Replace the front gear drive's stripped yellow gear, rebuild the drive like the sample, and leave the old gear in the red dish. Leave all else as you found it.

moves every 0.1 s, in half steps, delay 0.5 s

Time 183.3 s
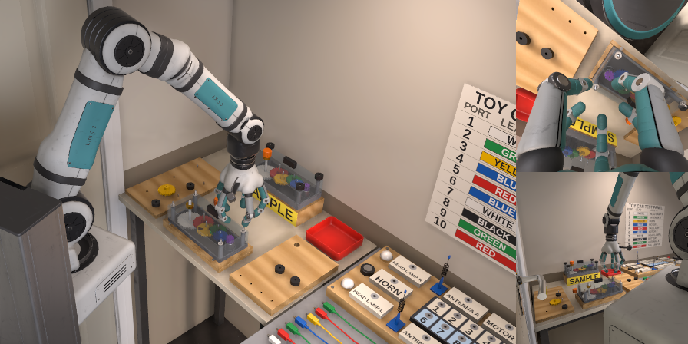C535 R501749559500600500457500590058t500463646i536488646m522530646r478530646l465489647e442619512

R496528501
R500514498
R499502496500500500500
hold
hold
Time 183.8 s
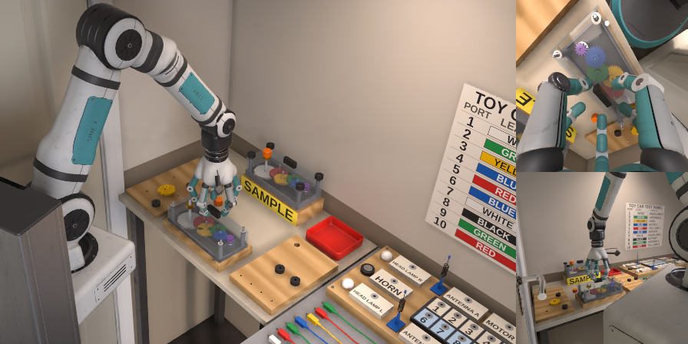C535 R486757572500600500432501574058t500463646i536488646m522530646r478530646l465489647e439621520

hold
R502498500
R503498497
hold
hold
hold
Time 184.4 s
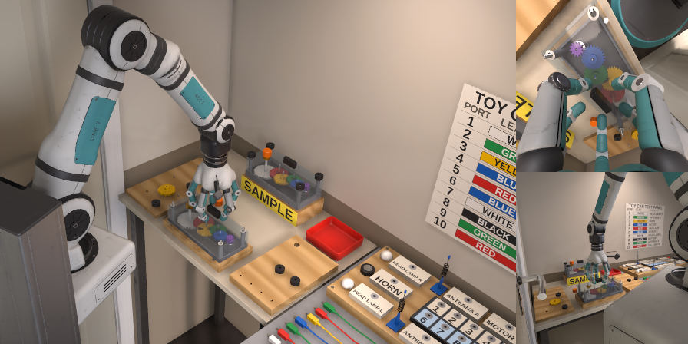C535 R486759572500600500432500574058t500463646i536488646m522530646r478530646l465489647e440621521

Rt500503500i498501500m499498500r502498500l503501500
Rt500504500i496501500m498496500r503497500l505502500
Rt500504500r503497500
Rt500504500i496501500m497497500r502496500l505502500
Rt500504500i496502500m497497500r502496500l505501500
Rt500504500i496502500m497497500r502496500l505501500
Rt500504500i496502500m497496500r503497500l505501500
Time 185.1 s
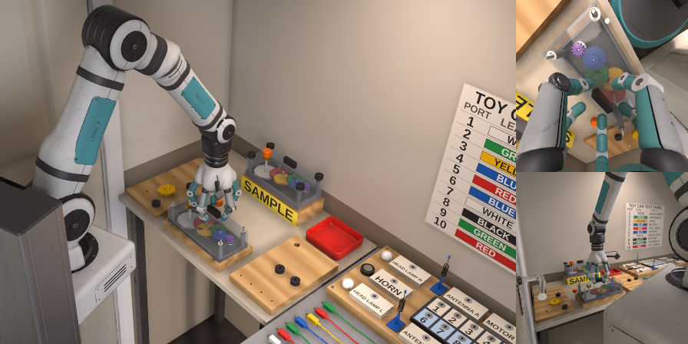C535 R487759571500600500432500574054t500465646i534489646m521529646r479529646l467489647e440621521

Rt500504500i496501500m498496500r503497500l505502500
Rt500504500i496501500m497496500r503497500l505502500
Rt500499500i496501500m497496500r502496500l505502500
Ri496501500m497496500r502496500l505502500
Ri496501500m497496500r503496500l505502500
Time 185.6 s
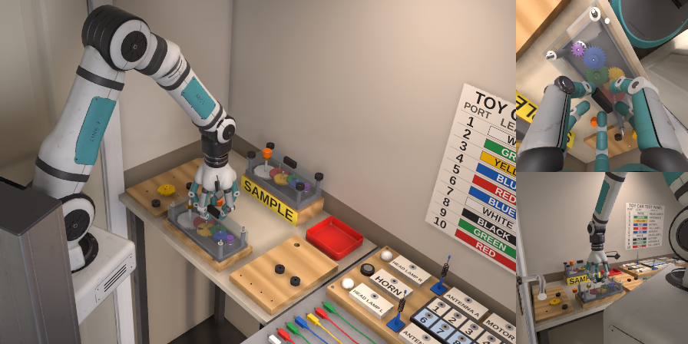C535 R487759571500600500432500574043t500471646i529491646m518524646r482524646l474491647e440621521

Ri496501500m497496500r503496500l505502500
Ri496501500m500501500r503496500l506502500
Ri496502500r501500500l506502500
Ri496502500l506502499
Ri495502500r500501499l506502499
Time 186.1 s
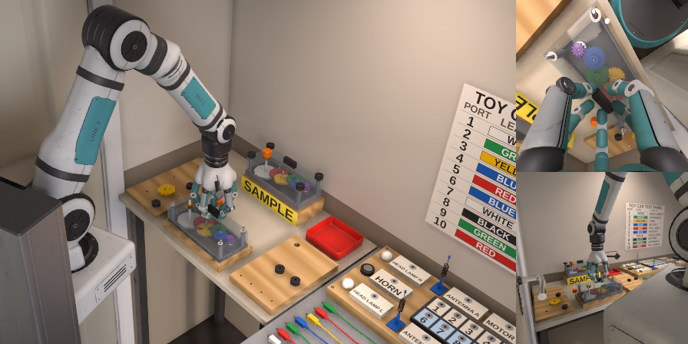C535 R487759571500600500432500574034t500471647i523493646m514519647r486518647l481494647e440621521

Ri495501500l502500500
Ri495501500l501500499
Ri495501500
Ri495502500
Rt500507497i490503494m493491495r506492496l512503494
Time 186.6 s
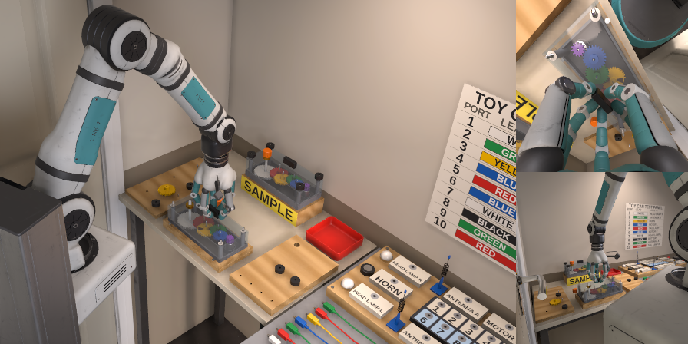C535 R487759571500600500432500574034t500471646i517495647m514519647r487517647l488496647e440621521

Rt500515494i480506486m487482489r512484489l522507486
Rt500521489i473509477m483476481r517477481l530509477
Rt500518490i473507478m484482484r516482484l530507477
Rt500516491i473506478m484487487r515485486l530506477
R498496500i474505480m484488488r515486487l529504478
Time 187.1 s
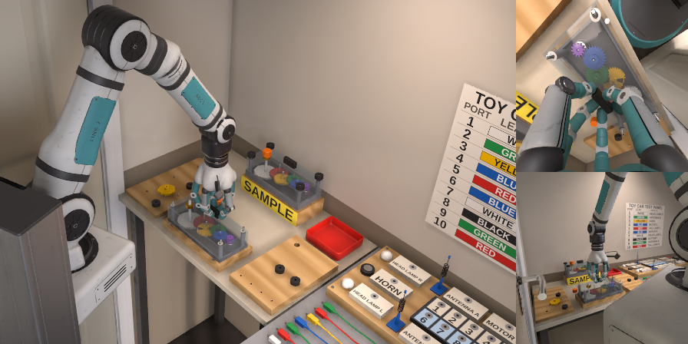C535 R487759571500600499432500574033t500471646i513496648m514519647r487517646l488496647e440621521

Ri474504480
R498488500m483489488l530503478
R498474500
R498462500i473503480r516487487
R498456500
R498454500i473502480m482490488l530502477
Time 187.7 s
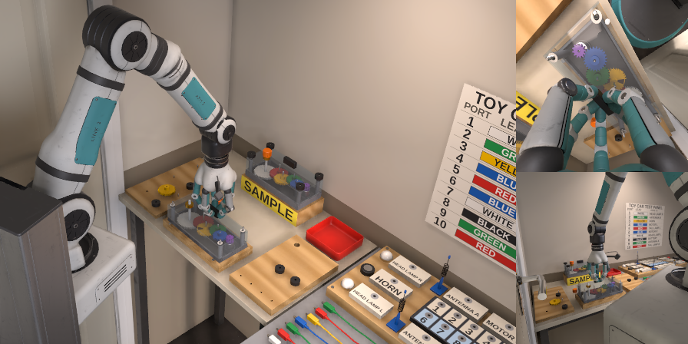C535 R487759571500600499433501574020t500477644i512498646m512511643r489511643l490499646e440621521

R498452500
R500444502r517488488l531501477
R506430501i473501480m481491489l531500477
R520432508
R545456519
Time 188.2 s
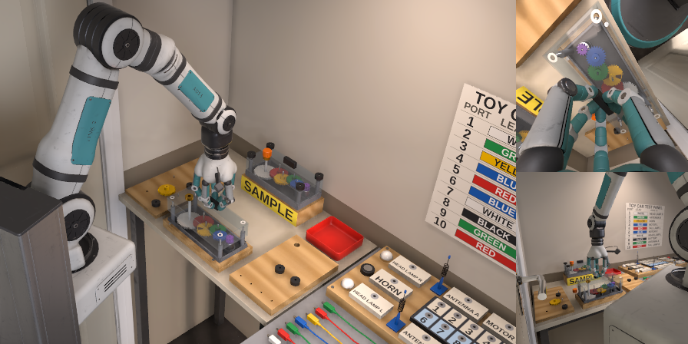C535 R487751571500600500433501574020t500477644i511498646m512511643r489511643l490499646e436618516

R571482531m480491488l532499476
R586500538i472500479m480492488
R589520540
R582546535i472499480r518489488l532498476
R561570525t500516491m479493489r518490488
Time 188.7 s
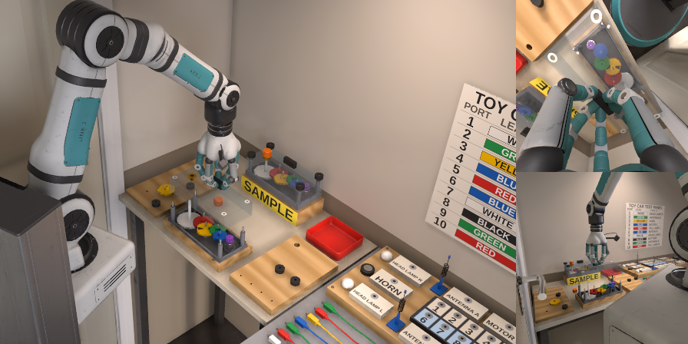C535 R491735574500600500432500574020t500477644i512498646m512511644r490511643l490498646e433616512

R536588514
R516592507i471499479l533497475
R504584501
R500566498i471498479m478494489r519491488
R497546497
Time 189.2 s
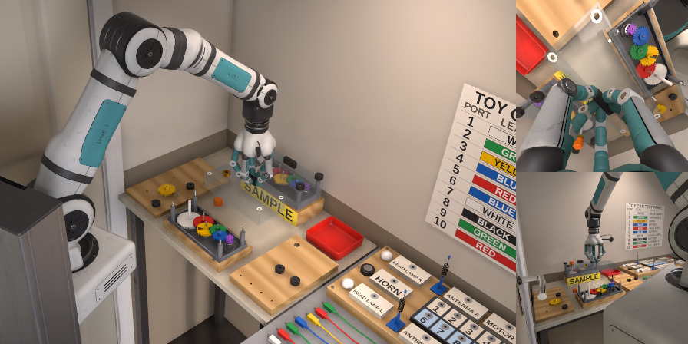C535 R512743584500600499432500574020t500476644i512498646m512511643r490511643l490498646e447625523

R497526497
R498510498t500517491i471497479m477495489l534496474
hold
hold
Rm477496489r520492489l534495474
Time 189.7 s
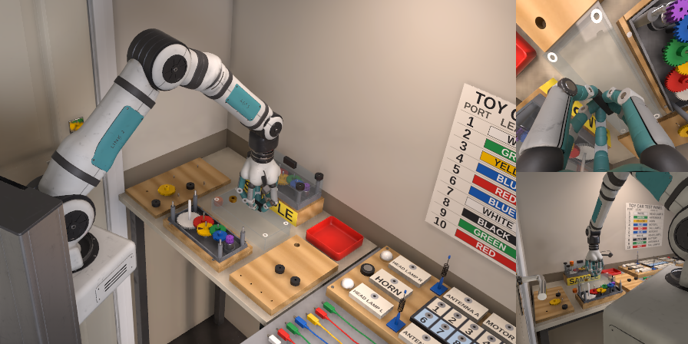C535 R516766585500600499432500574020t500476644i512497646m512511644r490511643l490498646e458637533

R500498498t500510495i482499489m489495494r511495494l521499487
Rt500501499i498500499m499500499r501499499l502500499
Rt500499500i501500500m500501500r499500500l499500500
Rm500501500r500501500
Rt500499500r500501500
Ri500499500m500501500l500499500
Rt500496500i504498499m502504500r498504499l497498499
Rt500491501i512495499m505512501r494512501l488495499
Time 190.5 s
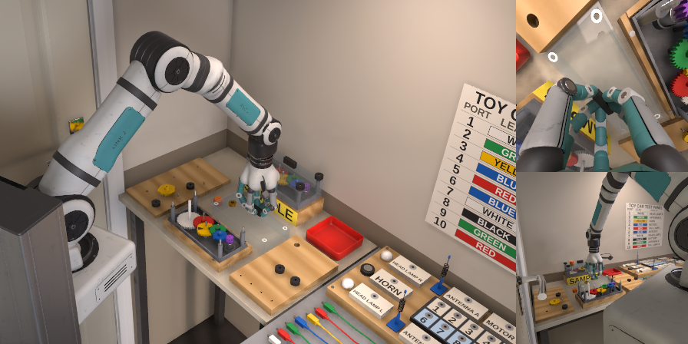C535 R515768585500600500432500574023t500475645i513497646m513511644r488511644l488498647e459638533

Rt500487501i519492500m508518502r491518502l480492499
Rt500488501i518493501m507514502l480493500
Rt500494501r495508502l486495501
Rm501503501
Rt500501501
Rt500502500
Rt500503500
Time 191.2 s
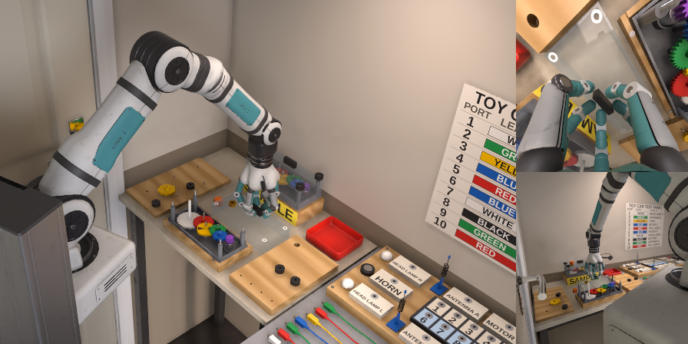C535 R515768585500600500432500574044t500465646i523493645m518522645r483522645l479493645e459638533

hold
R500496498t500502500
hold
R500490498
R500474498
R500456498
R498442498
